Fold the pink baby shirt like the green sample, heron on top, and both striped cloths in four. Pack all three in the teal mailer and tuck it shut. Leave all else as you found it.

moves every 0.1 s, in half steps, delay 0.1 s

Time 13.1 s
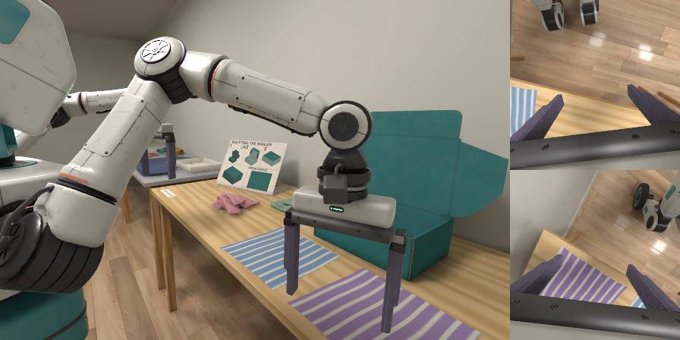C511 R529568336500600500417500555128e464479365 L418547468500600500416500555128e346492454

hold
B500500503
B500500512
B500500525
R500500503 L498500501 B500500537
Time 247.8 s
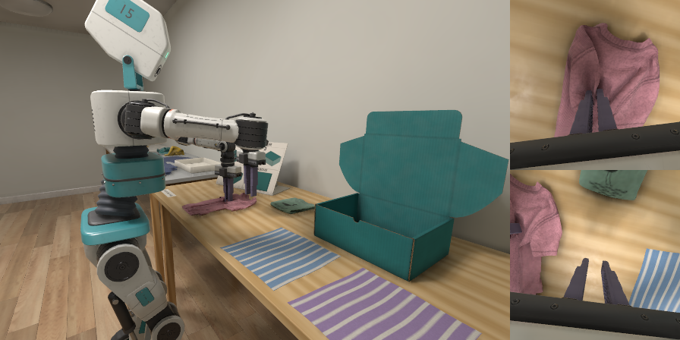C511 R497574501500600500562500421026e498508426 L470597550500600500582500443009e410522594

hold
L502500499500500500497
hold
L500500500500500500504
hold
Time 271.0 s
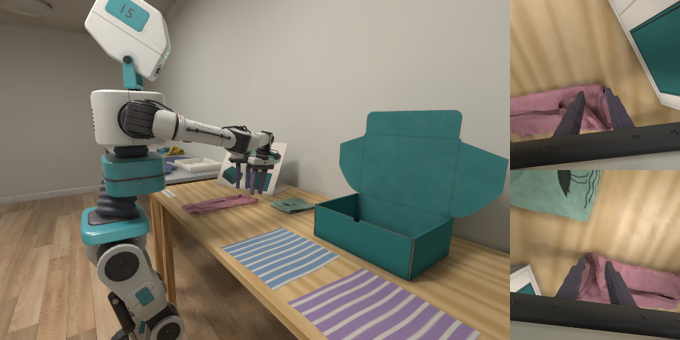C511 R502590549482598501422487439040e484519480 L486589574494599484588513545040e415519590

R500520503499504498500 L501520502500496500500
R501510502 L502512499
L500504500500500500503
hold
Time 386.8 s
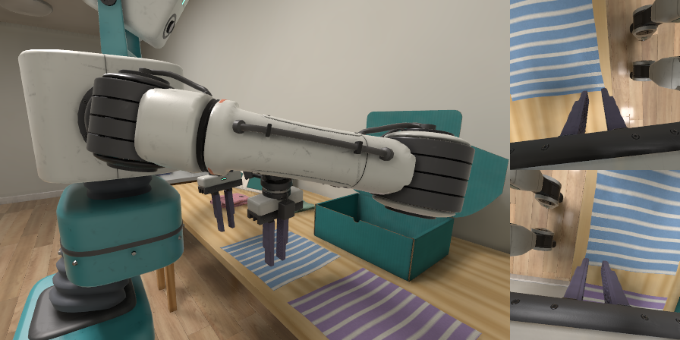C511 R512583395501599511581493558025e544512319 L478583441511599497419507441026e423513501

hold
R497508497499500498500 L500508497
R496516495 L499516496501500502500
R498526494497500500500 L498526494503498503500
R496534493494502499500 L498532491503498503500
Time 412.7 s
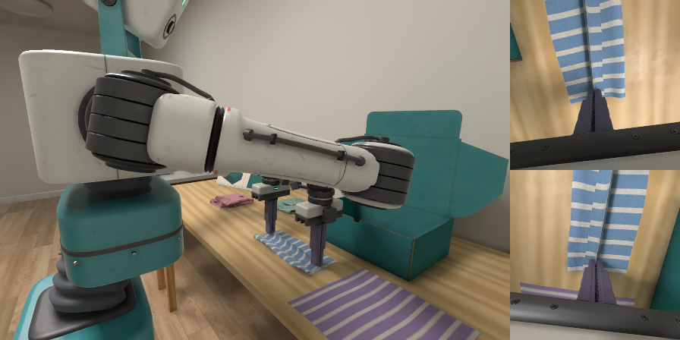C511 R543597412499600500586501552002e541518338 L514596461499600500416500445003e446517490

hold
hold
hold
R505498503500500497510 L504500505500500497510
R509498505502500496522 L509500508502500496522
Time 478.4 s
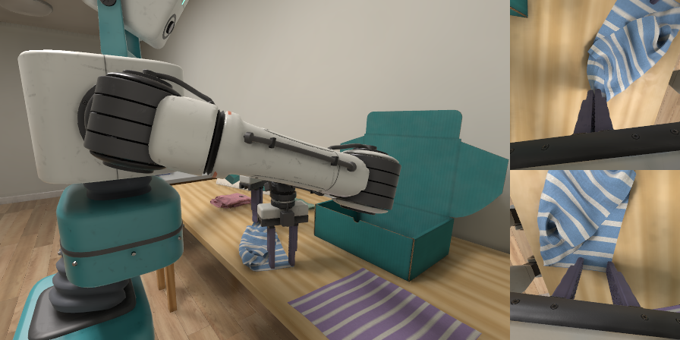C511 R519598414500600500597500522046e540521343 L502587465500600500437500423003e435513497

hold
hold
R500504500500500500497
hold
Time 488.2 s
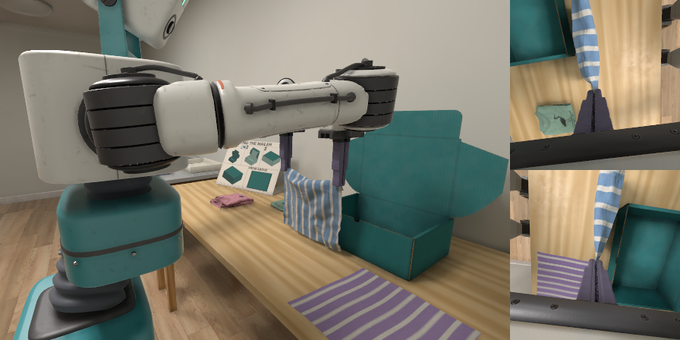C511 R557543422500600500584500555002e540491350 L527542469500600500416500445003e455491485

hold
hold
hold
hold
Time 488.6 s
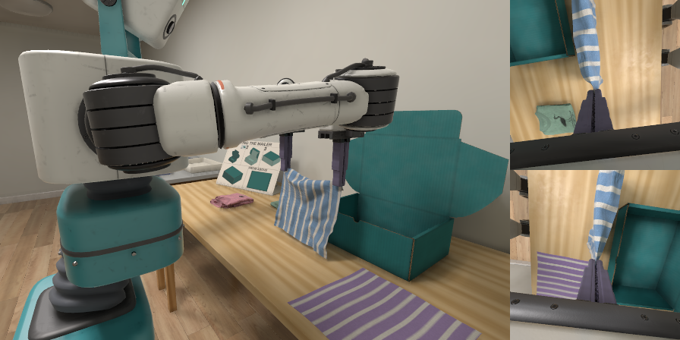C511 R557543422500600500584500555002e540491350 L527542469500600500416501445003e455492485

hold
hold
hold
hold
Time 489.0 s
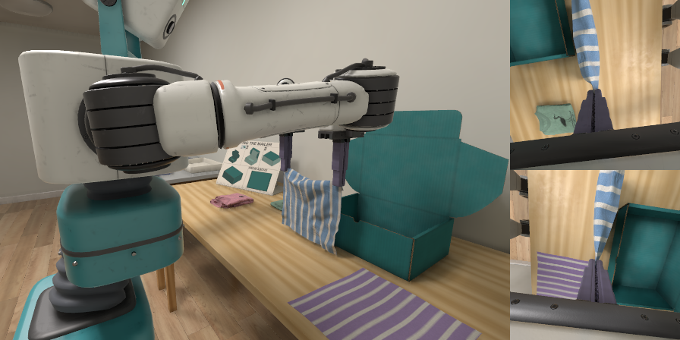C511 R557543422500600500584500555002e540491350 L527542469500600500416501445003e455492485

hold
hold
hold
hold
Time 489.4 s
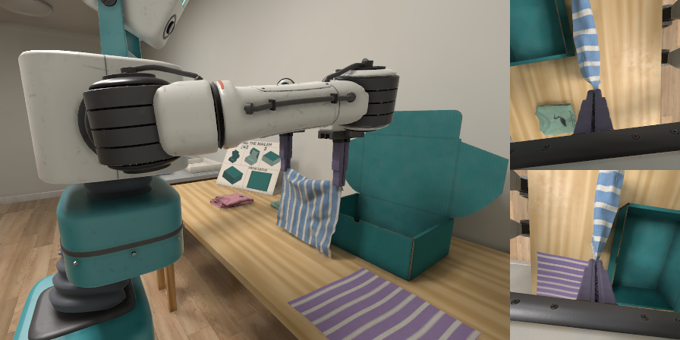C511 R557543422500600500584500554002e540491350 L527542469500600500416500445003e455492485

hold
hold
hold
hold
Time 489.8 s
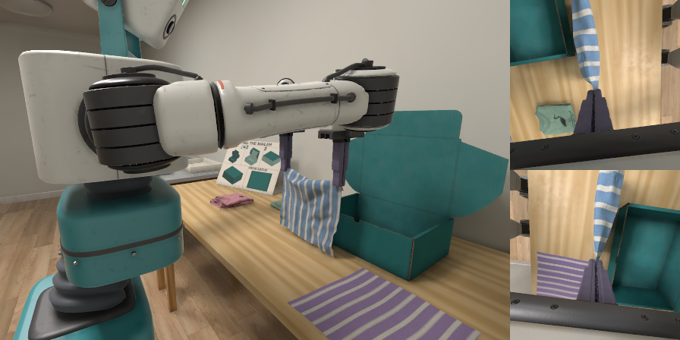C511 R557543422500600500584500554002e540491350 L527542469500600500416501445003e455492485

hold
hold
hold
hold
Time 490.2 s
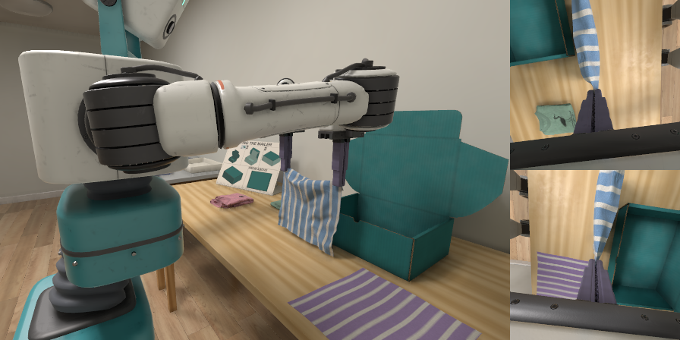C511 R557543422500600500584500554002e540491350 L527542469500600500416501445003e455492485

hold
hold
hold
hold
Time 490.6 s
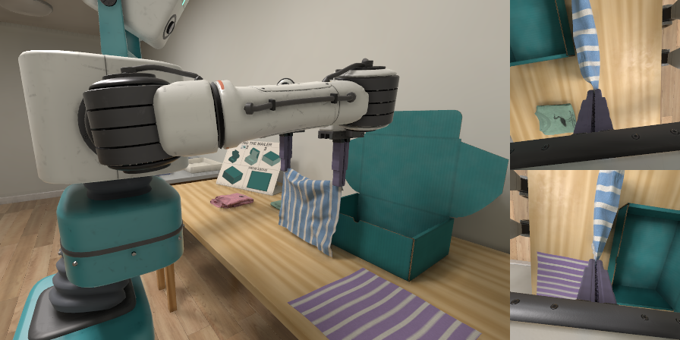C511 R557543422500600500584500555002e540491350 L527542469500600500416501445003e455492485

hold
hold
hold
hold
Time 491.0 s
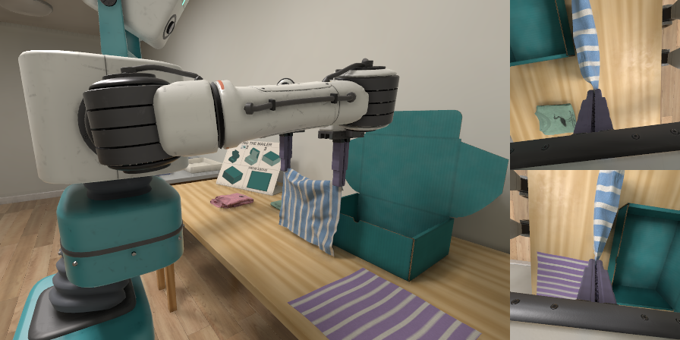C511 R557543422500600500584500555002e540491350 L527542469500600500416501445003e455492485

hold
hold
hold
hold
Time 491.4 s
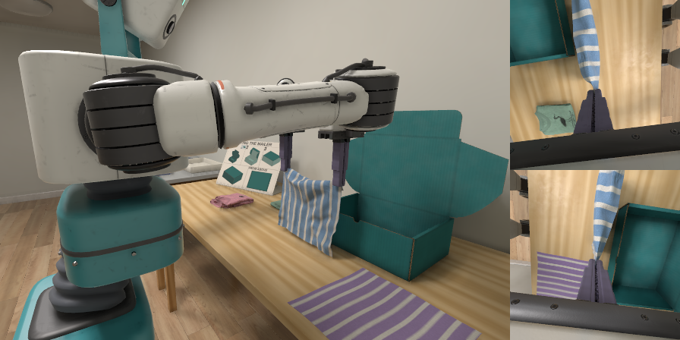C511 R557543422500600500584500555002e540491350 L527542469500600500416501445003e455492485

hold
hold
hold
hold
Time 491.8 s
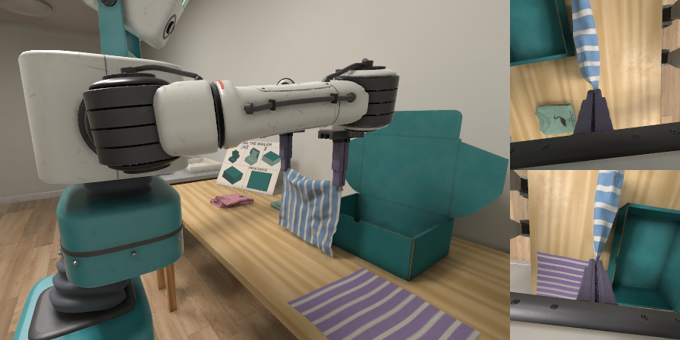C511 R557543422500600500584500555002e540491350 L527542469500600500416501445003e455492485

hold
R500508500 L499508498498500501500
R497516497 L497518497
R490524490 L488526492
R480528485 L477528485
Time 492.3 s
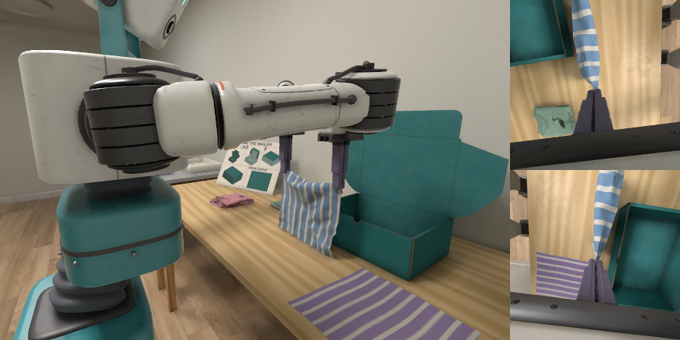C511 R557546421500600500584500555002e541493348 L526546468500600500416500445003e454493486

R467524478 L468526477
R460520473 L460520473
R462522472 L460522473
R464528475498500501500 L464528475
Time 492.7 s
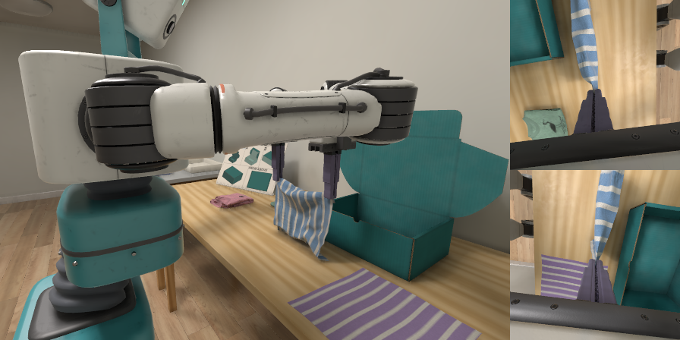C511 R549552415501600501584499554002e543496341 L518551463500600500416500445003e449497490

R467534478 L467532478
R468534480 L468534480
R469536478 L471536480
R471538480 L471538480
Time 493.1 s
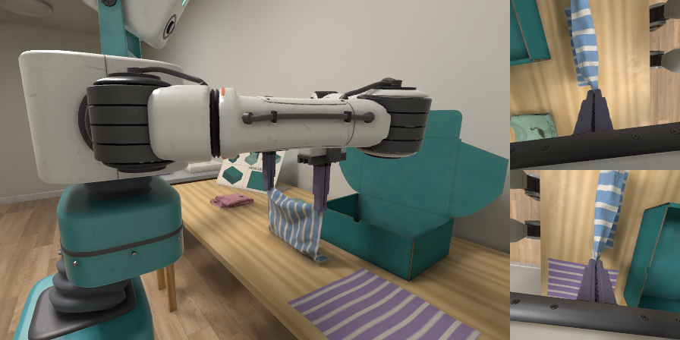C511 R541559411500600500584500555002e544500336 L511559458500600500416500445003e445501493

R474538480 L472538482
R473538483 L472538482
R475540482 L475540482498502501500
R476542483 L476542483
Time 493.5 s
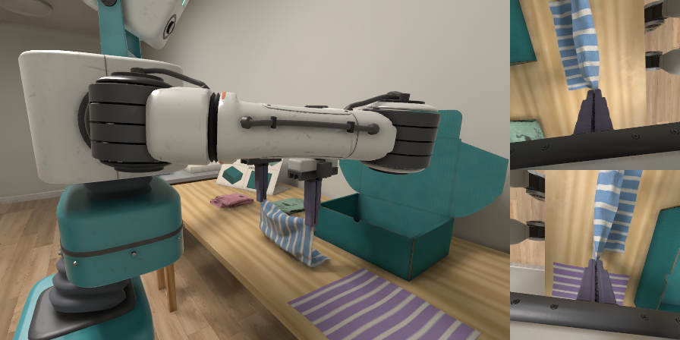C511 R535568407500600500584500554002e544505332 L505567454500600500416500446003e441506495

R476542483 L476542483
R477540485 L477540485
R484530490 L484530490
R492520494 L491520495
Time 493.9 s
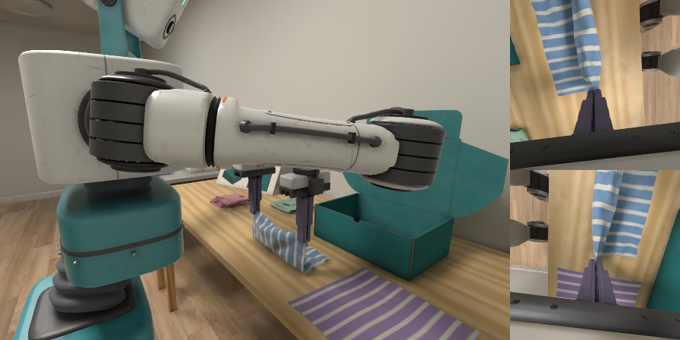C511 R531576404500600500584500554002e544509330 L500576451500600499416499446003e439510495

L496508498
R499502498 L499502498
hold
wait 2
R504502505502500496500 L505502503503500497500
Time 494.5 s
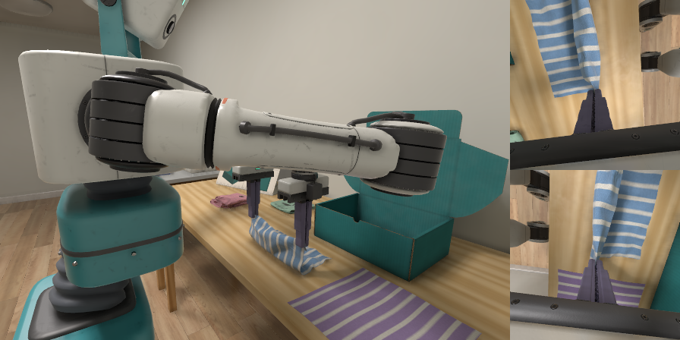C511 R530578403500600500584500554002e544510330 L499577451499600499416499446003e439510496

R510504510506500492500 L513504510506500492500
R521510516511500486500 L524510517511500486500
R531514522515500480500 L531514522516498479500
R532518523515500477500 L532518523517498476500
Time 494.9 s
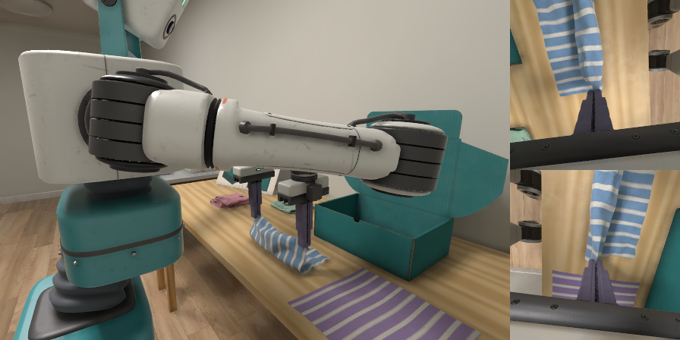C511 R534579406508599506583490554002e544510329 L503579454508600506416509446003e438511496

R531518522517500476500 L532520523515500475500
R529520520518500475500 L531520522517500473500
R528524518517500473500 L528522518518500475500
R525526518515500475500 L524526517517500476500
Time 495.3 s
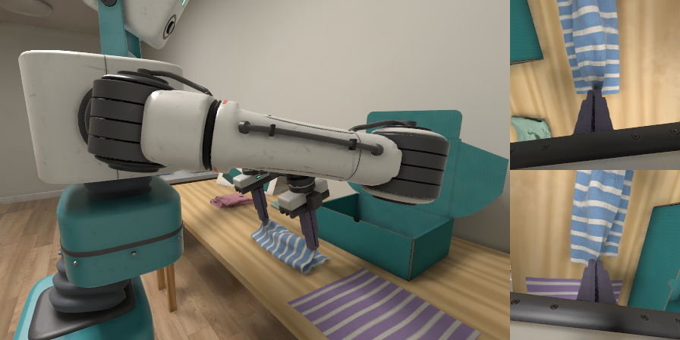C511 R541584410527595517580468551002e544513327 L510583458527595518421532448003e436514496

R521526516515500477500 L523528515515500477500e493516501
R513522510512500483500 L516522510512502483500
R509514505510500490500 L509514505508502488500
R504508502
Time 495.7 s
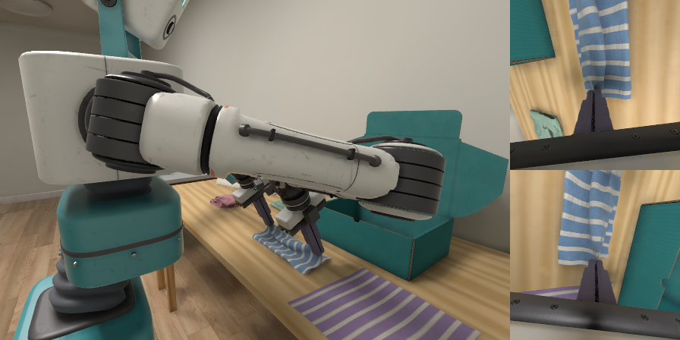C511 R545589413541587526573451548002e543518326 L514588461541587527427549453003e435517496

hold
R500500500
hold
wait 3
R504500502504500492500 L501502502503500495500
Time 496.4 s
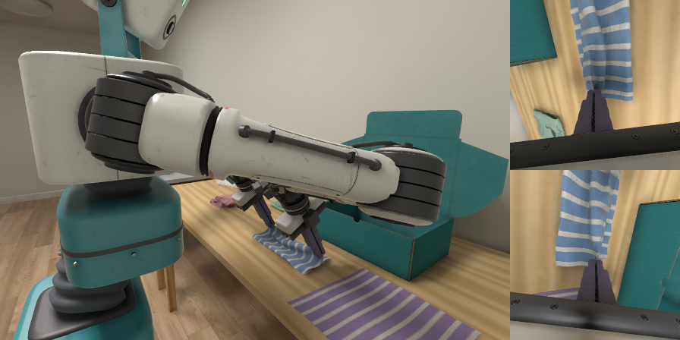C511 R545589414542587527573450547002e543518326 L515589461542587528427550453003e435517496

R507500505507500486500 L503504503508500488500
R508504506512500483500 L504506505512500483500
R511506507513500481500e496512498 L507508505512498480500
R507508505505498491500 L505512503505500491500
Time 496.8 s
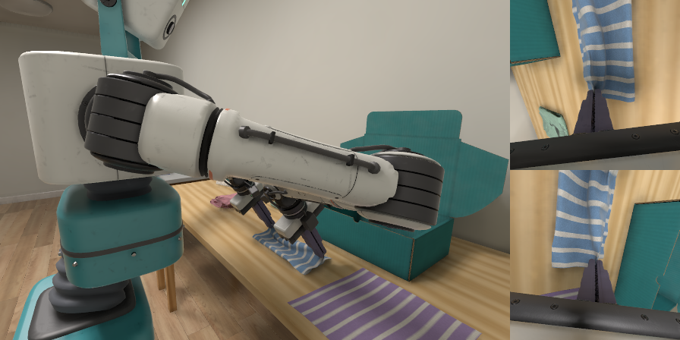C511 R547590415551580533567440543002e542520325 L515590462550580533433560457003e434521495

R503512503495498504500 L503516500495500504500
R499518498488500517500 L500518500488500517500
R497518497483502527500 L497518497483500527500
R497514497482500528500 L496512498483500527500
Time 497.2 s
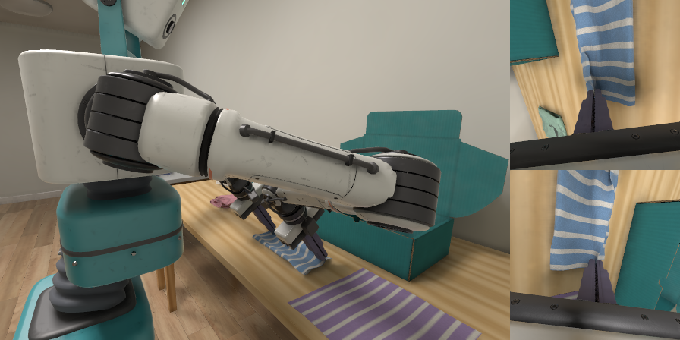C511 R547593415545584529570446546002e542519327 L516593462545584530430554454003e435520495

R496510498483500524500 L497510497482500525500
R496506498485500523500 L497508497483500524500
R499506498483500524500 L499506498483500524500
R499506498483500524500 L496506498483500524500
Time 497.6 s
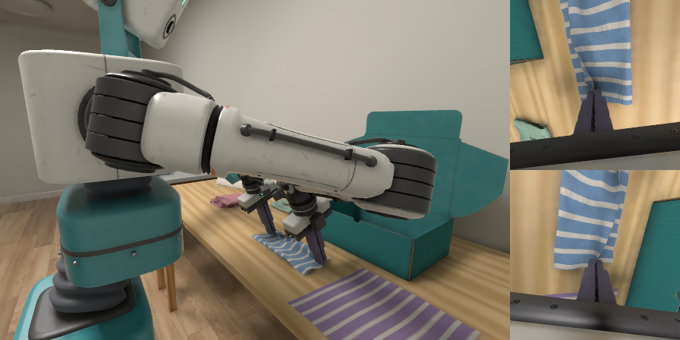C511 R546595414528594518579467552002e543517331 L515595462527594518421533448003e439517494

R497504500483500524500 L499504498485500523500
R496504498483500524500 L499504498485500523500
R499504498486500521500 L499502498484500521500
R500504500490500516500 L500500500487500516500
